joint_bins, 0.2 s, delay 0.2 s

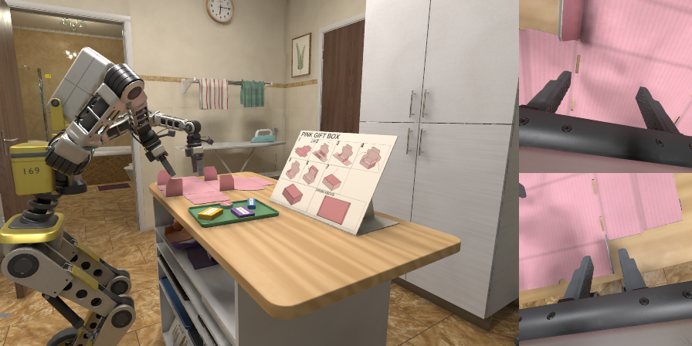R joints 144 25 -122 130 -85 60 97, 382 -78 102, 48 1 -87, 0 -100 -1, 36. L joints 116 18 -120 74 -63 76 47, 536 102 64, 7 -1 -100, 0 -100 1, 90. Torso joints 284. Base. Camera 167 -1319 319, 43 88 -18, 90 -44 0

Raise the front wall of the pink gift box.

129 127 128 129 127 129 131 83 128 128 128 128 128 128 128 209 128 128 128 128
